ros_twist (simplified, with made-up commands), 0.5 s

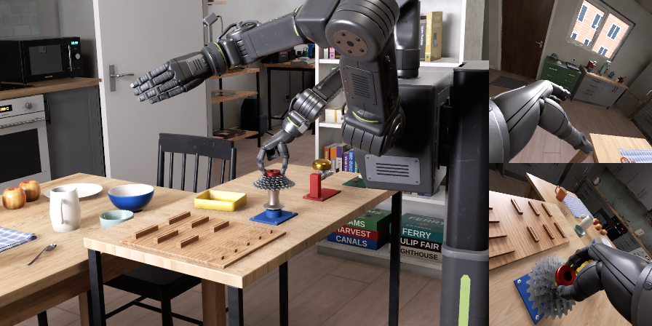R 422 -140 126, 0 1 -100, 97 22 0, 36, tips 14 17 105, 21 65 105, 6 65 105, -8 35 47, -18 35 43. L 449 407 424, 89 4 -45, 4 -100 0, 81, tips 13 10 103, 18 -89 104, 3 -89 105, -11 -90 102, -24 -88 86. Base. Camera -246 1493 567, 41 -88 -23, -91 -41 -3

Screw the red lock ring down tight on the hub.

right_twist: {linear: {x: 0.001, y: 0.002, z: 0.002}, angular: {x: -0.02, y: 0.01, z: -2.08}}
right_gripper: {position: 0.021}
right_thumb: {thumb_x: -0.001, thumb_y: 0.001, thumb_z: -0.002}
right_index: {index_x: 0.000, index_y: 0.000, index_z: 0.000}
right_middle: {middle_x: 0.000, middle_y: 0.000, middle_z: 0.000}
right_ring: {ring_x: 0.000, ring_y: 0.000, ring_z: 0.000}
right_little: {little_x: 0.000, little_y: 0.000, little_z: 0.000}
left_twist: {linear: {x: 0.000, y: 0.002, z: -0.001}, angular: {x: 0.00, y: 0.00, z: 0.00}}
left_gripper: {position: 0.081}
left_thumb: {thumb_x: 0.000, thumb_y: 0.000, thumb_z: 0.000}
left_index: {index_x: 0.000, index_y: 0.000, index_z: 0.000}
left_middle: {middle_x: 0.000, middle_y: 0.000, middle_z: 0.000}
left_ring: {ring_x: 0.000, ring_y: 0.000, ring_z: 0.000}
left_little: {little_x: 0.000, little_y: 0.000, little_z: 0.000}
cmd_vel: {linear: {x: 0.000, y: 0.000}, angular: {z: 0.000}}
